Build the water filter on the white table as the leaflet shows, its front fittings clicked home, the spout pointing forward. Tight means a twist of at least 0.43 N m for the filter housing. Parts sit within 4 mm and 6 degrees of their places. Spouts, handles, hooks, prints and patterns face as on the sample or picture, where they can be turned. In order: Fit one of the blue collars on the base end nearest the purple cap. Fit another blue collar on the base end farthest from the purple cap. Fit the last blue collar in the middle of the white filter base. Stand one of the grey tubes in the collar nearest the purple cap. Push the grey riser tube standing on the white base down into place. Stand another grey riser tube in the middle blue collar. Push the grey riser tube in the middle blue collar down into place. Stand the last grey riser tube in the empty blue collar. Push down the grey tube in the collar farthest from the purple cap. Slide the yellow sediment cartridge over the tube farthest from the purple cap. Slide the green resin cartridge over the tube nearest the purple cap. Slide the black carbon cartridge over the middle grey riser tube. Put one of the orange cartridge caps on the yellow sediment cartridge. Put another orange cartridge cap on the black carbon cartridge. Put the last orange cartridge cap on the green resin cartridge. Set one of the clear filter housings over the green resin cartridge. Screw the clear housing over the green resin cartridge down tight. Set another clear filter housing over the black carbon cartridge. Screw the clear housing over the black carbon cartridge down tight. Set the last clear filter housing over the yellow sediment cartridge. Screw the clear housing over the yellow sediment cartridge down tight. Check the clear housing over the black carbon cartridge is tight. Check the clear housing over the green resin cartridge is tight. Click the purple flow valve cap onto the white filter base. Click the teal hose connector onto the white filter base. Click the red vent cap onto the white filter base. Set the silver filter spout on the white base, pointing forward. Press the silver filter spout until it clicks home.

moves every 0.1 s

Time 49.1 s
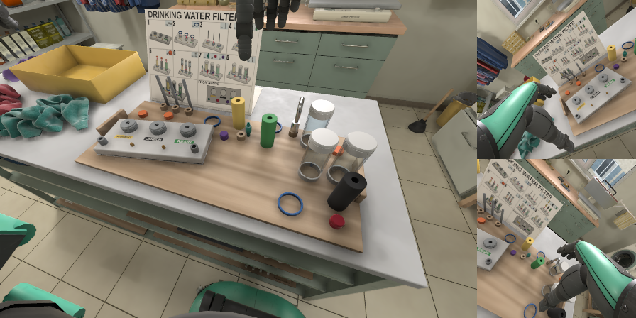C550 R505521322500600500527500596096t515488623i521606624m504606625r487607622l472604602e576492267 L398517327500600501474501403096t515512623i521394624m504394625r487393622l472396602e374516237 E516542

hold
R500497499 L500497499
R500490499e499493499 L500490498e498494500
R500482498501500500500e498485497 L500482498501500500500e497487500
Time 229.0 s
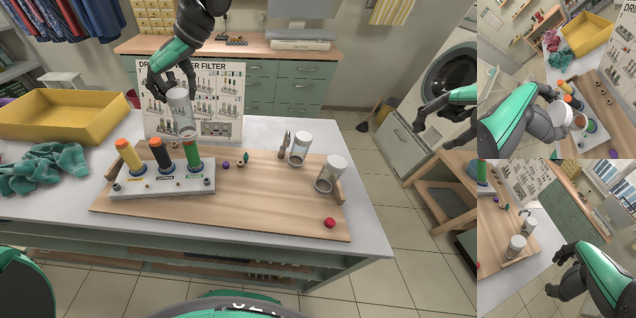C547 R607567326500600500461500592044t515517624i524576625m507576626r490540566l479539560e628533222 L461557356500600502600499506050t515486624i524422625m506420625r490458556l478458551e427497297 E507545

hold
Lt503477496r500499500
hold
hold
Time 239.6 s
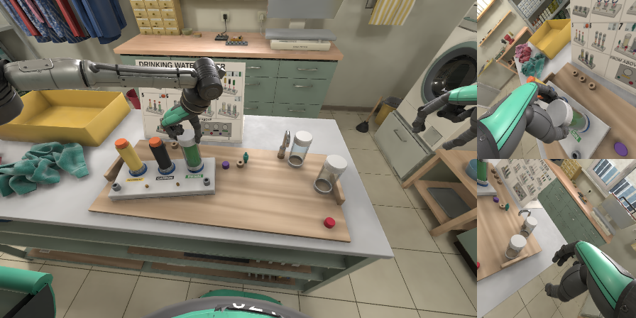C547 R607567326500600500461500592044t515517624i524576625m507576626r490540566l479539560e627533223 L459590355501600501592500461051t515486624i524421625m506421625r490459558l479460554e413524303 E507545

L500500500500551500500e465494479
L500500500500553500500
L501500499500553500500t501477496m500511498r500499499l500499499e460500470
L501500499501553500500
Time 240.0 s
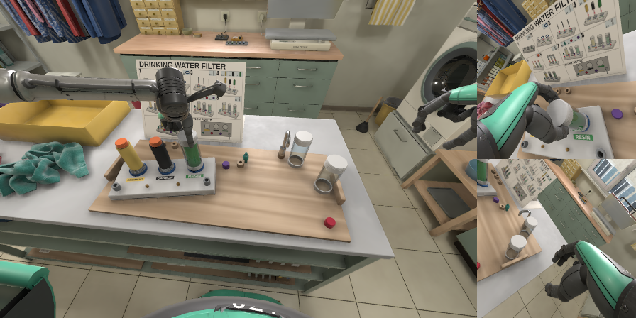C547 R607567326500600500461500592044t515517624i524576625m507576626r490540566l479539560e628533223 L459590356500600500537500407051t515486624i524421625m506421625r490458557l478459552e397523292 E507545

L501500499501553500500
L501500498500553500500e473507470
L501500498500548500500
L501500498500543499500
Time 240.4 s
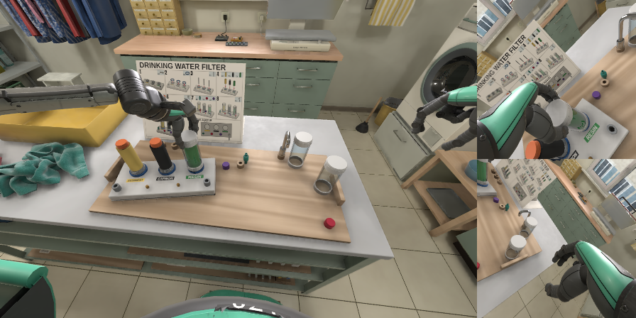C547 R607568326500600500461500592044t515517624i524576625m507576626r490540566l479539560e628533222 L459591356500600501465500406051t515486624i524420625m506420625r490458556l478459552e386526280 E507545

L501500498500541499500
L501500499500540500500
L501500499500540500500
L501500499500541499500
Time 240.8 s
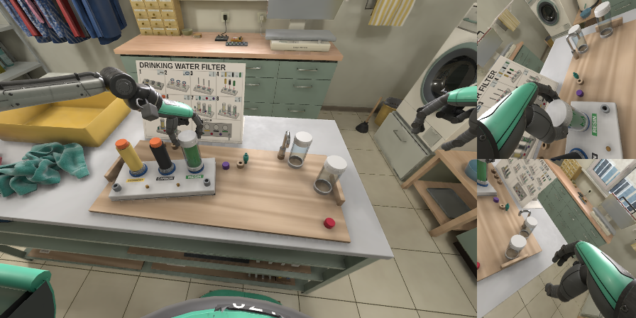C547 R607568326500600500461500592044t515517624i524576625m507576626r490540566l479539560e628533223 L459591356500600501418500443051t514486624i524420625m506421625r490458556l478459552e385529279 E507545

L501500499500543499500e511516516
L501500499500546500500
L500500499500550501500
L500500500500553501500
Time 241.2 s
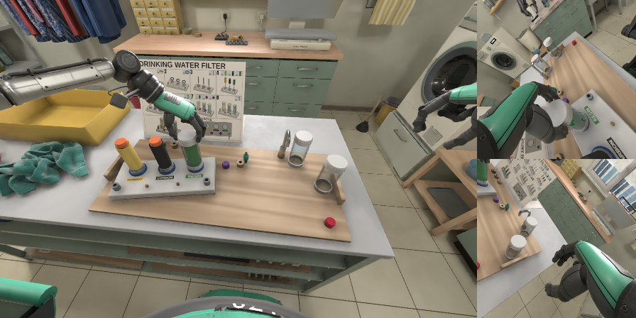C548 R607567326500600500461500592044t515517624i524576625m507576626r490540566l479539560e628533222 L459590355500600501400500510051t514486624i524420625m506421625r490458556l478459552e392533288 E507545

L500500500500553500500
L500499500500545500500t501486498i499507499m500507498e536501527
L500499499500525500500t500498500i500501500m500501500
Lt499500500i500499500m500499500
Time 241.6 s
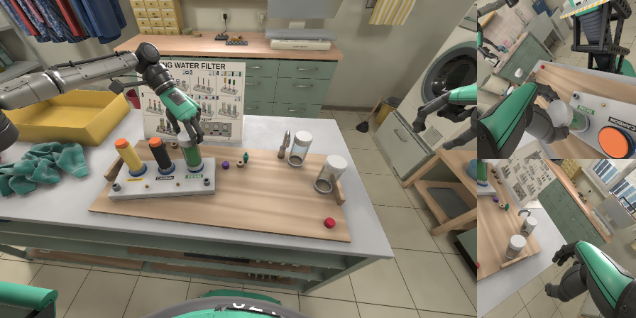C548 R607567326500600500461500592044t515517624i524576625m507576626r490540566l479539560e627533222 L459590355501600501418501558053t516488624i523420625m506421625r490458556l478459552e405535298 E507545

Lt499501500i500498500m500498500
Lt499501500i500498500m500497500
Lt499502500i500497500m500497500
Lt500505500i500495500m500495500r500501502l500500502
